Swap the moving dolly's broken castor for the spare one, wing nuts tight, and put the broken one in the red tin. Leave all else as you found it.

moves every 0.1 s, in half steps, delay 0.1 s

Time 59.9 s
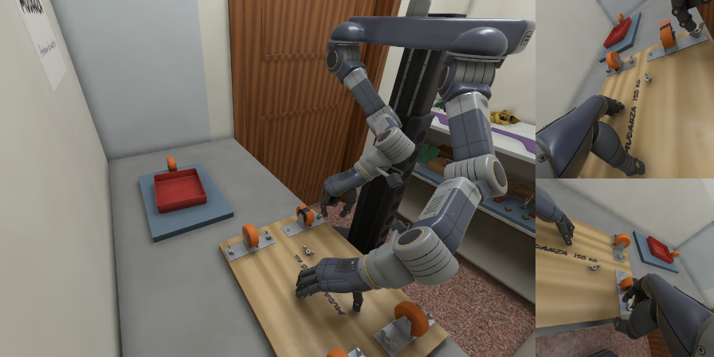C532 R549614389500600499400500507018t515524624i515570626m506543574r490540566l478539559e601573462 L536626333497600500590503456096t516511622i521394624m504393625r487393622l472396602e616572369

R471508551502532499500
R474508544500528500500
R481506531500522500500
R488504516
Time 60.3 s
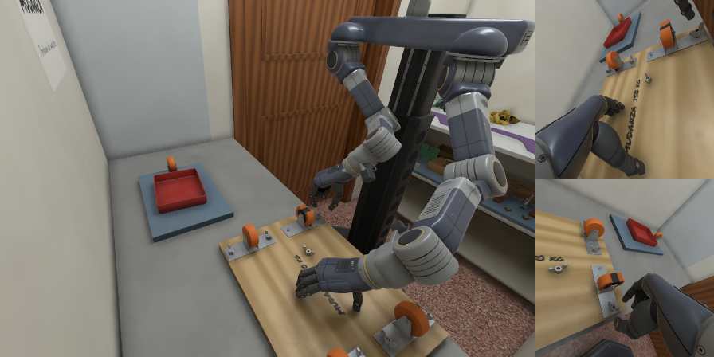C532 R543616400500600499405500530018t515524624i515570626m506543574r490540566l478539559e601576463 L536626333497600500590503456096t516511622i521394624m504393625r487393622l472396602e616572369

hold
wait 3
Lm497498502
hold
hold
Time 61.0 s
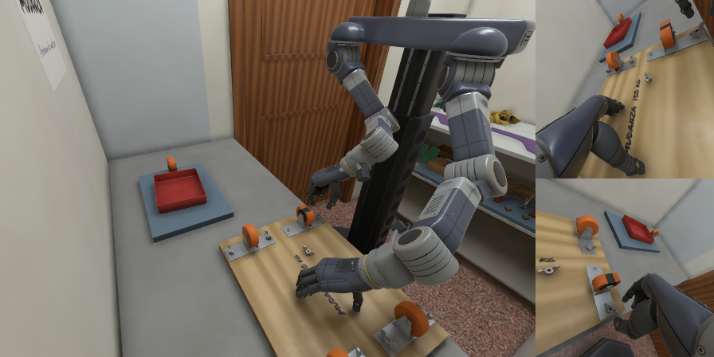C532 R542616401500600500405500532018t515524624i515570626m506543574r490540566l478539559e601576463 L536626333497600500590503456096t516511622i521394624m504393625r487393622l472396602e616572369

hold
hold
hold
Lm497498500
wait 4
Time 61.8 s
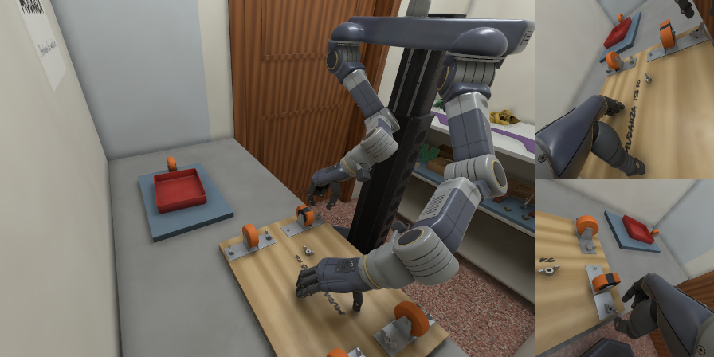C532 R542616401500600500405500532018t515524624i515570626m506543574r490540566l478539559e601576463 L536626333497600500590503456096t516511622i521394624m504393625r487393622l472396602e616572369

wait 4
Lm497499501
hold
hold
hold
R497504499t500501500i500498500
R494520490t500505500i500494500
R490536483i500494500
R492536486t500504500i500493500
R496526493t500504500i501493500
